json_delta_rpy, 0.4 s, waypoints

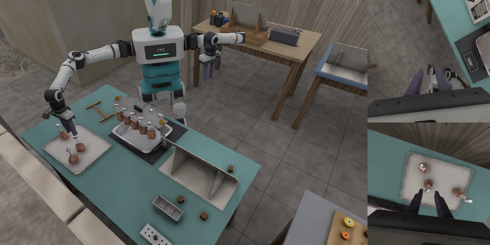R 503 -590 168, 0 0 -100, -66 -75 0, 39. L 341 268 301, 0 0 -100, 33 -94 0, 38. Base. Camera 1491 -149 1091, -70 15 -70, 22 98 -1

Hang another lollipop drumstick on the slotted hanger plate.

{"right": {"position": {"x": 1.6, "y": 1.4, "z": 0.1}, "rotation": {"roll": -0.1, "pitch": 0.2, "yaw": 0.0}}, "left": {"position": {"x": 0.0, "y": 0.8, "z": -0.1}, "rotation": {"roll": -0.1, "pitch": -0.1, "yaw": 0.1}}, "base": {"forward": 0.1, "left": 0.0, "turn_left": 0.1}}
